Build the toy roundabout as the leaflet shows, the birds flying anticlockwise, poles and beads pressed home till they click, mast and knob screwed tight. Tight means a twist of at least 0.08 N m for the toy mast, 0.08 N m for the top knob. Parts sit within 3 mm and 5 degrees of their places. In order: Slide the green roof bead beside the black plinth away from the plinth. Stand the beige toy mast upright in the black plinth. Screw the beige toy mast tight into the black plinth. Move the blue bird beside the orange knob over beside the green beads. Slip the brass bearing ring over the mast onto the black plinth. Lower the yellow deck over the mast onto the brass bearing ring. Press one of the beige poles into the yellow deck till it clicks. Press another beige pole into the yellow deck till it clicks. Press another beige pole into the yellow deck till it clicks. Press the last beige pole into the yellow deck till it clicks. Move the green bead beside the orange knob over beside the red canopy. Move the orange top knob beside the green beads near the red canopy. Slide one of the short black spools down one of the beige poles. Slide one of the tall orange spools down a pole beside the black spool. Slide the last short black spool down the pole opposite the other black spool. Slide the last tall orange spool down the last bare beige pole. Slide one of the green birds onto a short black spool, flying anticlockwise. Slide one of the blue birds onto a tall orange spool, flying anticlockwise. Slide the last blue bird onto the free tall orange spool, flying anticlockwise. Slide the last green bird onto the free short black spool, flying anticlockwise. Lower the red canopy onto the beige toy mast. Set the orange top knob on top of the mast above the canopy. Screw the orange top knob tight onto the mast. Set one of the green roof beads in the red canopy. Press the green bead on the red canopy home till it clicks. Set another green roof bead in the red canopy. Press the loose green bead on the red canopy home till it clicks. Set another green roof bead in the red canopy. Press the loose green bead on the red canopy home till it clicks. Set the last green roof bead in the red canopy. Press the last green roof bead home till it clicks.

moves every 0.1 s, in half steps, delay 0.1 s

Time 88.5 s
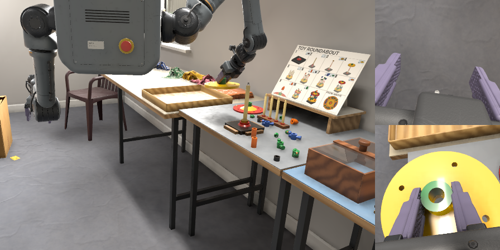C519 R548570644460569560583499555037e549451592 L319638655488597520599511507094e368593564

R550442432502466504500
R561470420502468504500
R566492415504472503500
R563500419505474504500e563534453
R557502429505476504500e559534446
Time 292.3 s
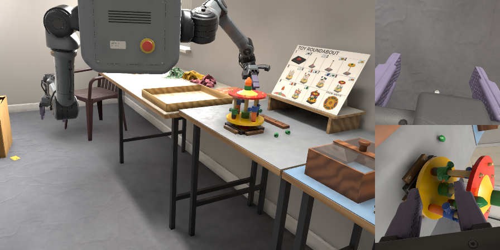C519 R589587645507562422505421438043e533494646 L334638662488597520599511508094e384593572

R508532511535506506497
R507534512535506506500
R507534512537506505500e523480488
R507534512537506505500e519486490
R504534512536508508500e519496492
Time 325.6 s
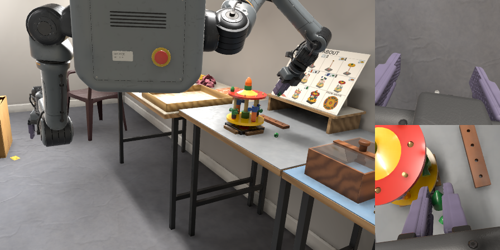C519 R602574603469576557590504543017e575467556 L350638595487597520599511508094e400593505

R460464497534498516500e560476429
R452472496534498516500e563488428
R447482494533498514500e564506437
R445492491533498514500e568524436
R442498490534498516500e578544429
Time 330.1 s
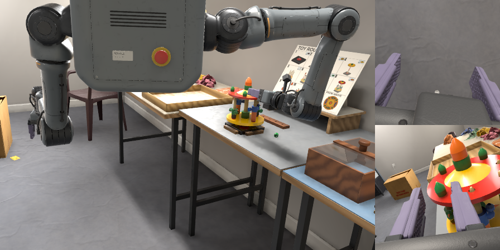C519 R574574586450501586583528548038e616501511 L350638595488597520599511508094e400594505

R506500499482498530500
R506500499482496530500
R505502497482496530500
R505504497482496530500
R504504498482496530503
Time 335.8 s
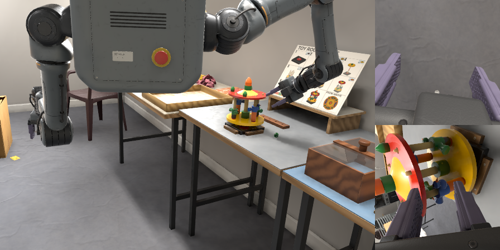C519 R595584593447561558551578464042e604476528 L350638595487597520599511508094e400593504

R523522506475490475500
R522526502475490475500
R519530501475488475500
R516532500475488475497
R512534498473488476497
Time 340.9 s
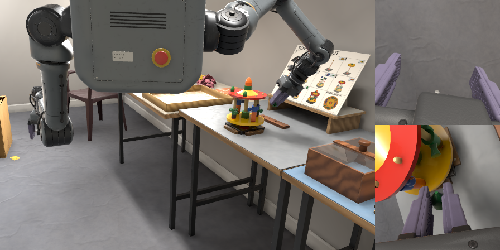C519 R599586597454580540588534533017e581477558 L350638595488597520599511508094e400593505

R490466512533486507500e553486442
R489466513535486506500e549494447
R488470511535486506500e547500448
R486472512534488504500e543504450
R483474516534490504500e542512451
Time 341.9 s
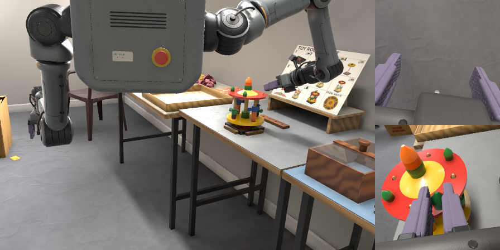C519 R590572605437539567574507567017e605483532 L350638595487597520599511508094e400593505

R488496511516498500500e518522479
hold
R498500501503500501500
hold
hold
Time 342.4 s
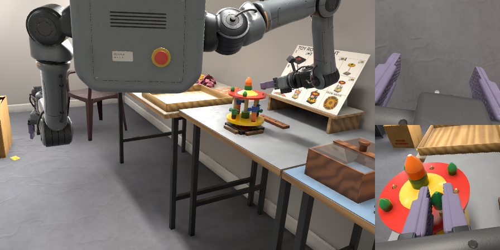C519 R588571607435531569573500568017e607486529 L350638595487597520599511508094e400593505

R500514500
R499526498
R501528497
R502522499
R500514500
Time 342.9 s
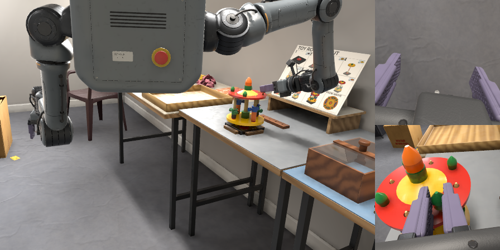C519 R588576607435531569573500568017e609490529 L350638595487597520599511508094e400593505

R500506500
hold
hold
R500500500500500500519
hold
hold
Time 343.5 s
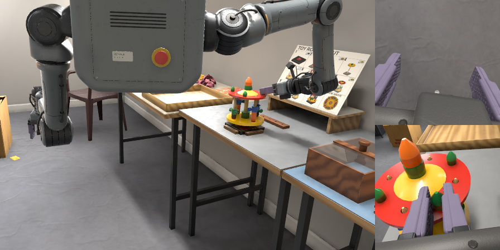C519 R588577607435531570573500568017e609491529 L350638595487597520599511508094e400593505

hold
hold
hold
R503496496
R519484481498500501500e503488485
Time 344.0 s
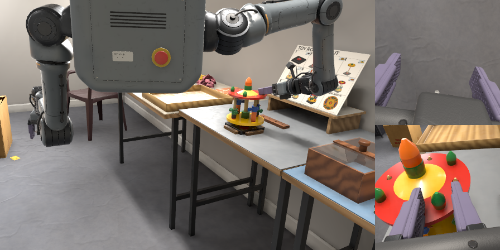C519 R588577607435531570573500568036e609491529 L350638595487597520599511508094e400593505

R533472464496502505500e509482466
R533476464491506516500
R524486473485510526500
R510498485482510530500
R503502496482510530503
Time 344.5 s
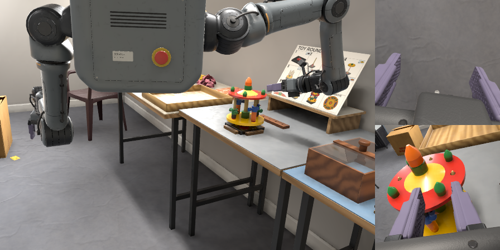C519 R595572599435528570575520563036e611490521 L350638595488597520599511508094e400593505

R500506500482510530500
R500506500483510532500
R500506500483510532500
R500506500482508530500
R500506500482508530500
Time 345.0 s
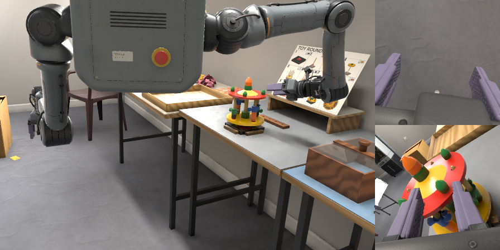C519 R595574599434521572570551550039e614497517 L350638595487597520599511508094e400593505

R500506500482508530500
R498508501482508530500
R500508500483506532503
R500506500483506532500
R500506500482506530504
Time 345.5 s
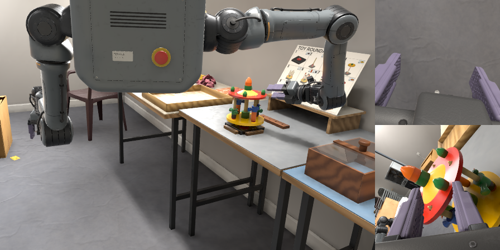C519 R595576599434514573553577534039e616504512 L350638595487597520599511508094e400593505

R500506500482506530500
R500506500481504533500
R500506500481504533500
R500508500482504530500
R500508500482504530500
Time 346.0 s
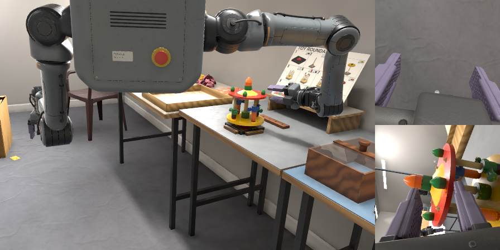C519 R595577599434507574529594517043e617512509 L350638595487597520599511508094e400593505

R500506500483502532503
R500506500484502529500
R499506498485502526500
R500504500488500520500
R497502504491500514500
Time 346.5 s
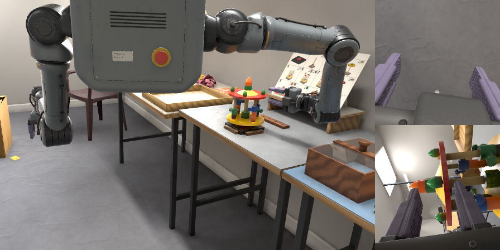C519 R595579599434501575503600502046e617518506 L350638595487597520599511508094e400593505

R486502516
R473500530499500503500
R467498536
R470500532500500500460
R484500520500500500460
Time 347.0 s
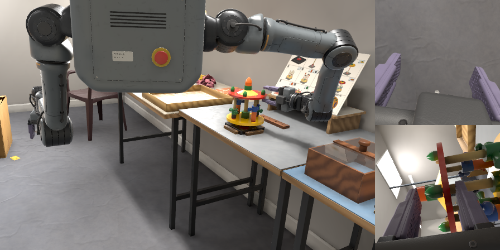C519 R588579606434500575500600500046e616521506 L350637595487597520599511508094e400593504

R493500508500500500460
hold
hold
R502500499500500500465
R502502499
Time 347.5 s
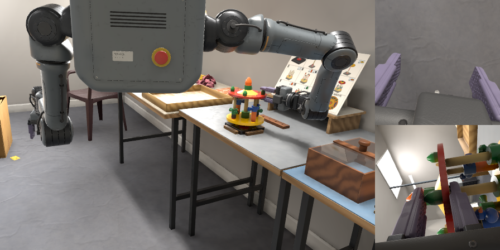C519 R587579607434499575500600501032e616522506 L350637595487597520599511508094e400593505

hold
hold
hold
hold
R501502502495498498500
R502502504495496498500
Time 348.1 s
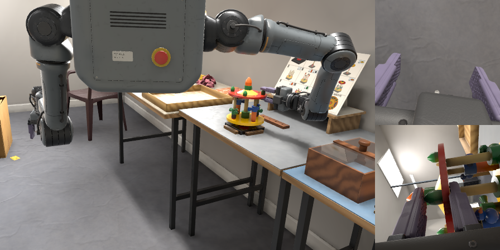C519 R587579607433498575499600502032e616523505 L350638595487597520599511508094e400593505

R502502504496494500500
R502502504496494500514
hold
hold
hold
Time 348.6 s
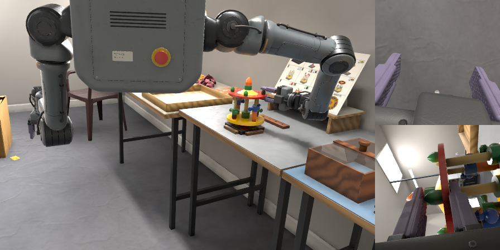C519 R588579608430498572499600502033e616525505 L350638595487597520599511508094e400593505

hold
hold
R522500477
R545498453
R560498438499498498500
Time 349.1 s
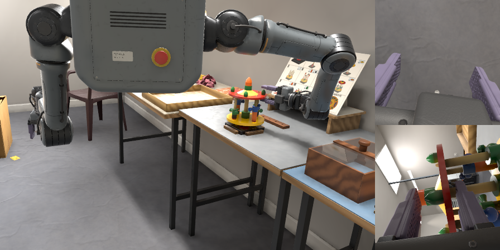C519 R591579605431500572500600500046e616522505 L350637595487597520599511508094e400593505

R562492437498498496500
R546462455493500490500
R529428478485500485500e499374548
R513406502481498481500e483344552
R504398512478500480500e465338544
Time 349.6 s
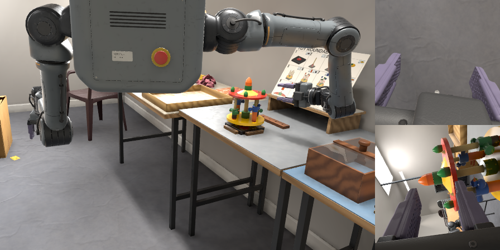C519 R603569593431513571509599491046e615498513 L350638595487597520599511508094e400593505

R496406514478500480500e452352537
R495416512481500481500
R497434511485500485500
R499456507490500490500
R499478503
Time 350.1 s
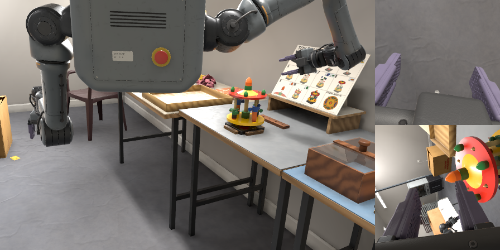C519 R603546597435536567525593474046e603468520 L350638595487597520599511508094e400593505

R498492501499498498500
hold
hold
hold
hold
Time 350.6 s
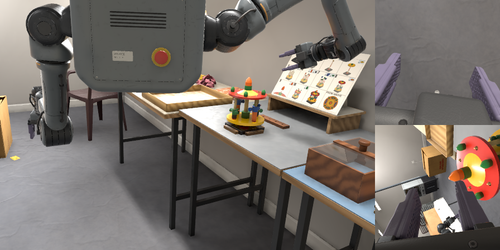C519 R603544597435538566527592473046e602467520 L350638595487597520599511508094e400593505

hold
hold
hold
hold
hold
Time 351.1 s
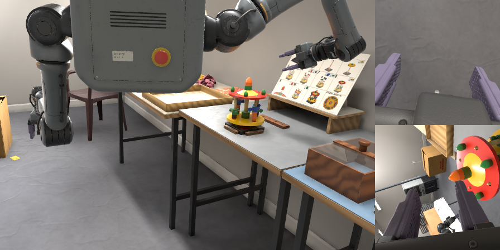C519 R603544597435538566527592473046e602467520 L350638595487597520599511508094e400593505

done
